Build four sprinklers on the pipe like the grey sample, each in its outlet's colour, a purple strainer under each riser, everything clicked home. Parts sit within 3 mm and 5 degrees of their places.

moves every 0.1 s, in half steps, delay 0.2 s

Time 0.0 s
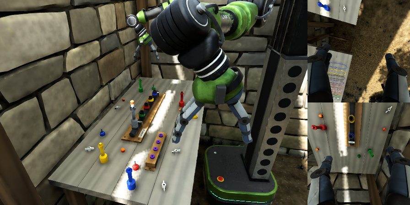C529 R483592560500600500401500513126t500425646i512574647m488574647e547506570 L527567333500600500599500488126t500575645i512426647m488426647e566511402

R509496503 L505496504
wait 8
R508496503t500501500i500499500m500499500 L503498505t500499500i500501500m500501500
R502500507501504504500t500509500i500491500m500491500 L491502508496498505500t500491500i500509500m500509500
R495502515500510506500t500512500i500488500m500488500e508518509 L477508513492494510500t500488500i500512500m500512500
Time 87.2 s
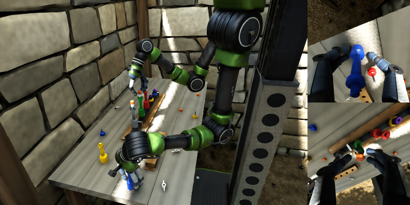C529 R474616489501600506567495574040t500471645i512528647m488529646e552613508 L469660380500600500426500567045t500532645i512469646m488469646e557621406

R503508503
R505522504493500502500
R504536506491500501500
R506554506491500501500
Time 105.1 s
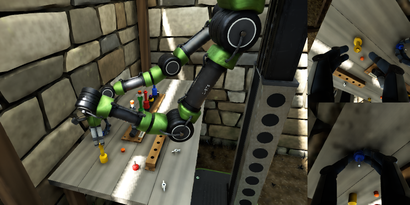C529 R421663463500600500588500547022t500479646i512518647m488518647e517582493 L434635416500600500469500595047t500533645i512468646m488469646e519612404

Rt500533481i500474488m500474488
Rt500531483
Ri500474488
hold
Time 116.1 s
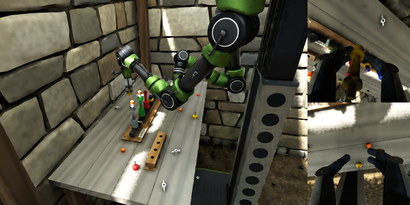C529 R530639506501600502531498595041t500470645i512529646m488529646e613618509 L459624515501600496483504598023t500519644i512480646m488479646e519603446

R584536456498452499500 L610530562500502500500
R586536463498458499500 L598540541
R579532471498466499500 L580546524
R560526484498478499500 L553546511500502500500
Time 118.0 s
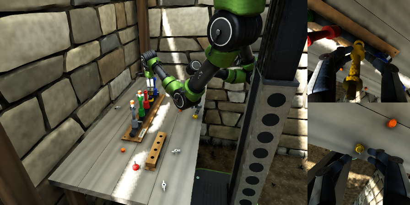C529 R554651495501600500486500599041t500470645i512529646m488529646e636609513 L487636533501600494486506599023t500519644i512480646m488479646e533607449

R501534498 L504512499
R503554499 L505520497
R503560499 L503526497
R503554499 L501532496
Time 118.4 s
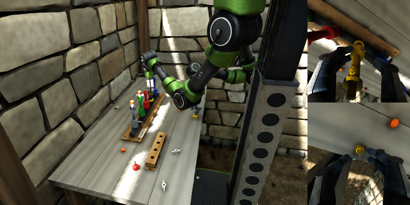C529 R554654495501600500486500599041t500470645i512529646m488529646e636609513 L488637533501600495486506599023t500519644i512480646m488479646e533607449

R501540498 L501538498
R501522498 L501540496
L501538498
L503534497
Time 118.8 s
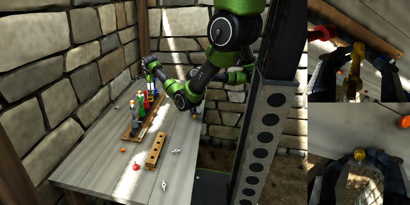C529 R554663495501600500486500599041t500470645i512529646m488529646e637609513 L488643533501600494486506599023t500519644i512480646m488479646e534608448

L503534497
R501500498 L503536497t500469483i500528488m500528488
L501532496
L501512496
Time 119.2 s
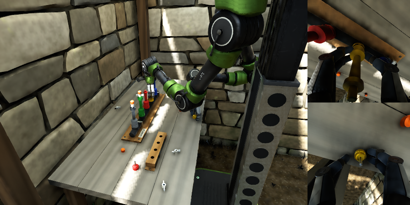C529 R554663495500600500486500599041t500470645i512529646m488529646e637609513 L488645533500600495486505599022t500519643i512480646m488479646e534608447

L503494497
L503490497
hold
hold
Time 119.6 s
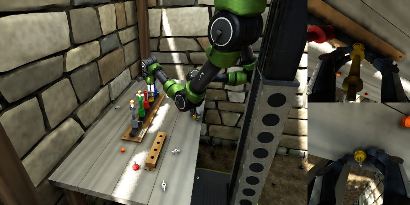C529 R554663495501600500486500599041t500470645i512529646m488529646e637609513 L487645533501600494486506599022t500519643i512479646m488479646e534608448

hold
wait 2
Rt500505500i500495500m500495500 L503496499t500483493i500515495m500515495
L503500499t500501500i500501500m500501500
Rt500505500 Lt500501500i500499500m500499500
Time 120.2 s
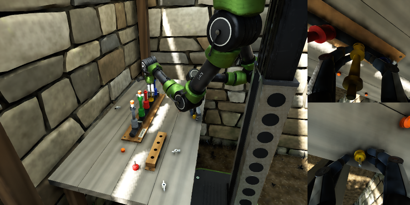C529 R554663495501600500486500599041t500470645i512529646m488529646e638609513 L488645533501600494486506599023t500519643i512479646m488479646e534608447

Rt500505500i500495500m500495500 Lt500502500i500497500m500497500
Rt500505500i500496500m500495500 Lt500503500i500497500m500496500
Rt500505500i500496500 L501498498t500508501i500491500m500491500
Rt500505500i500496500m500495500 L501482498t500510501i500490500
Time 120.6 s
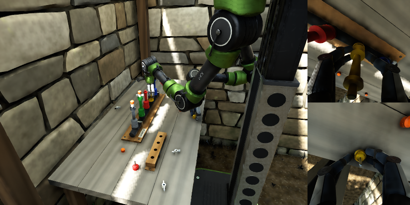C529 R554663495501600500486500599030t500476645i512524646m488523646e638609513 L488645533501600494486506599027t500522644i512477646m488477646e534608447

Rt500505500i500496500m500495500 L501462498t500508501i500492500
Rt500501500i500500501m500499500 L501436498i500497500
R501498498t500513495i500491497m500491497 L501416496t500502501
R500488500t500525487i500481492m500481492 L502398494500498500500
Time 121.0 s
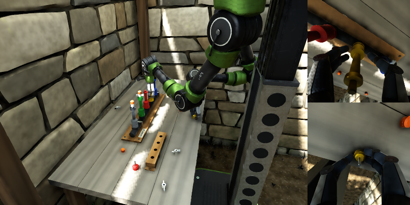C529 R554663495501600500486500599022t500480646i512520647m488520647e637609513 L488643533501600495486505599045t500531644i512468647m488469646e534608448

R496474505500504500500t500533480i500473487m500473487 L502390488
R484460516502510501500t500531482m500473487 L505400472500498500500
R468452527502518501500i500472487m500471486 L510418451500496500500
R448444537502528501500t500529484 L514446420
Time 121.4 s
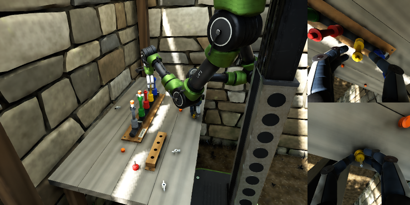C529 R554662495501600500486500599018t500484644i512519646m488519647e637609513 L488628533501600495485505599048t500533645i512467647m488468646e532606451

R431438543502538501500 L517470396500494500500
R423436542502544501500 L522498377501492498500
R420438537503546499500 L526516365501490498500
R424440532503546499500 L529532362500488500500
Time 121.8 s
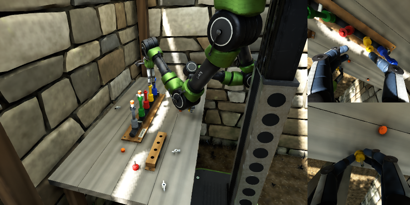C529 R546653501500600500500500600017t500485643i512519646m488519647e630612508 L489617522500600495483505598048t500533645i512468647m488468646e532608447

R427442529503548499500 L529542362502486501500
R432444526502548501500 L530548365502482501500
R433446524502548501500 L532552365502478501500
R433446524502548501500 L533554368500474500500
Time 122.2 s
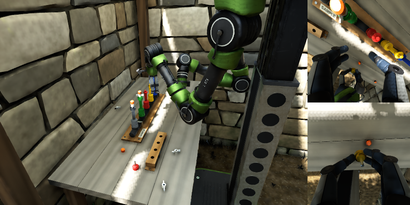C529 R533643507501600501527499596017t500485643i512519646m488519647e616617507 L493621500501600497477503597048t500533645i512468647m488468646e540616431

R433448524502548501500 L533558370500470500500
R433448524502546501500t500528485 L534558370500466500500
R433450524503546499500 L534560370500462500500
R432448526503546499500 L538558372499460502500
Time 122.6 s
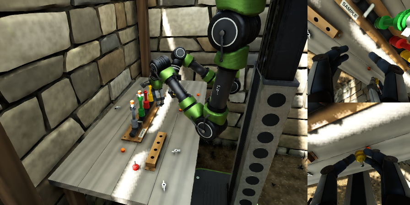C529 R522634511502600501553498585017t500485643i512519646m488519647e603620510 L499630478501600498463502593048t500533645i512468647m488468646e555621411

R430448527503548499500 L540558372501460503500
R426448532502548501500 L544556373501460503500
R422450538502548501500 L546556374501460503500
R417454546502546501500 L548552379499462502500
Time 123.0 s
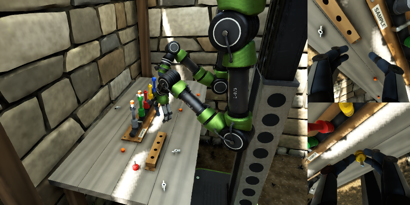C529 R510626516503600502573496568017t500485643i512519646m488519647e589621513 L504640456501600499444501583048t500533645i512468647m488468646e576619394

R417462555503544499500 L548548385499466502500
R426476560503536499500 L547542402499472502500
R441490558502530501500 L543538420500478500500
R461506548502520501500 L533534446500486500500
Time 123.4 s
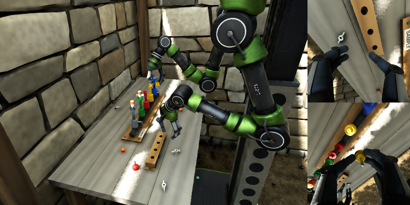C529 R496618523504600501589495545017t500485643i512519646m488519647e572619517 L512649436500600500427500568048t500533645i512468647m488468646e601609386

R479514533 L521530467498492499500
R490514518500506500500 L511520485
L504510493
hold
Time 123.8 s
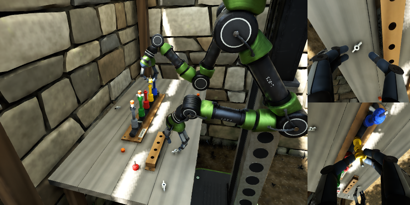C529 R488618531505600501594495532017t500485643i512519646m488519647e565617520 L518655425500600501420500560048t500533645i512468647m488468646e615601392

R503500499501500503500t500527486i500471486
hold
hold
hold
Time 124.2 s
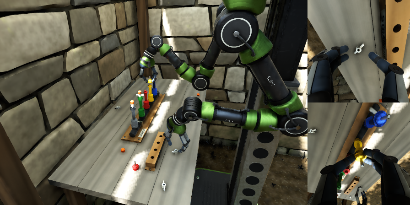C529 R487619532505600501595495531017t500484643i512519646m488519647e565617520 L518656424501600500420500560048t500533645i512468647m488468646e616601393

hold
hold
L501502503
hold
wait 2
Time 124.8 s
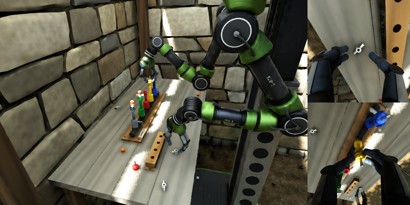C529 R487619532504600502595495531017t500484644i512519646m488519646e566618519 L518656424501600500420501560048t500533645i512468647m488468646e616601392

hold
R500504500497500495500 L501516498
R498510499496500492500 L501532498
R496518499 L501540498
R498524499499500496500 L501534498
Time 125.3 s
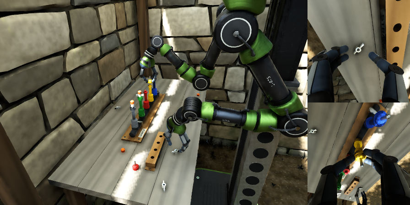C529 R487619532505600501595495531017t500484644i512519646m488519646e565617520 L518657424501600500420500560048t500533645i512468647m488468646e615601392

R500530500t500527486m500471485
R502536501 L503508499
R503540499
R501542498
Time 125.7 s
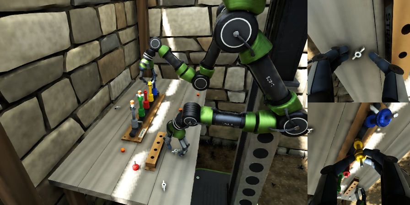C529 R487623532508600500595492531017t500484644i512519646m488519646e565617520 L518663424501600500420501560048t500533645i512468647m488468646e615601393

R498540499t500531482i500475489m500474489
R498530499
R500520500
R502510501t500529484
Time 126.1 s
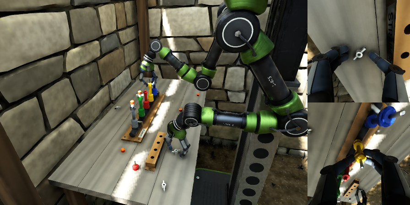C529 R487625532507600501595493531017t500484643i512519645m488519645e567618519 L518663424500600500420500560048t500533645i512468647m488468646e615601392

R502510501
hold
hold
R503510499
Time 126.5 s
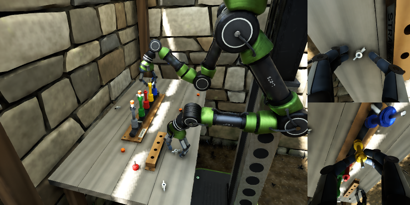C529 R486625532508600501595492531017t500485642i512520645m488520646e566618519 L518663424500600500420500560048t500533645i512468647m488468646e615601392

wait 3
R503508499t500522489i500479492m500478492 L499500502t500496500i500504500m500504500
R503506499t500508497i500493498m500492498 L499500504t500495500i500505500
Rt500499500i500501500m500501500 Lt500495500i500505500m500504500
Rt500498500i500502500m500502500 Lt500495500i500505500m500504500
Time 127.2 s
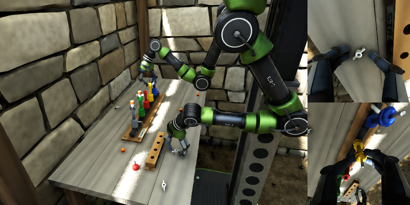C529 R486625532508600501595492531018t500485642i512520645m488520646e566618519 L518663424500600500420500560045t500531645i512469647m488470646e615601392

Rt500497500i500503500m500503500 L500500500t500495500i500505500m500504500
R500500500t500497500i500503500m500504500 Lt500495500i500505500m500504500
R502484501t500490502i500507501m500507501 Lt500495500i500505500m500504500
R503466499t500490502i500506501m500506500 Lt500495500i500505500m500504500
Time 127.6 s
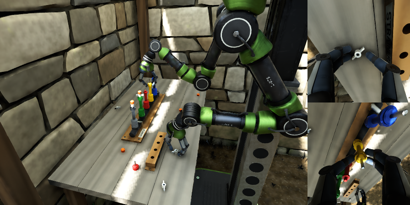C529 R486626532508600500595492531024t500482643i512523646m488523646e567618519 L518663425501600500420501560033t500525645i512475647m488474646e615602392

R503446497t500491502i500504501m500504500 Lt500495500i500505500m500504500
R504434495m500501500 Lt500495500i500505500m500504500
R513438485 Lt500495500i500505500m500504500
R526454473 Lt500495500i500505500m500504500
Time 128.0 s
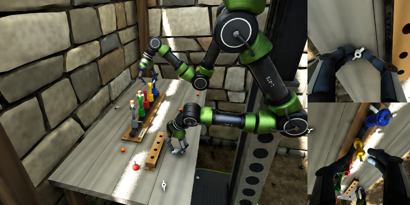C529 R487620532508600500595492531040t500472645i512529647m488529646e565617520 L518663425501600500420501560022t500519645i512481647m488479646e615601392

R547486459499500502500 Lt500495500i500505500m500504500
R565516450 Lt500495500i500505500m500504500
R585548448499502504500 Lt500495500i500505500m500504500
R596570452499502504500 L503498499t500495500i500505500m500504500
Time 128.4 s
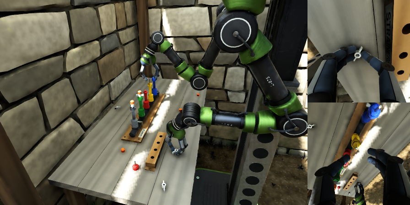C529 R491614527507600500595493531041t500471645i512529647m488529646e562617519 L518663425501600500420501560012t500513645i512486647m488483646e615601392

R604586459501502504500 L500486500t500500499i500505500m500499500
R606592466500500506500 L497472503t500501500i500505500m500499500
R607594474 L487456513t500498499i500501499m500501499
R609594481498498506500 L474446527t500494498i500502498m500504499
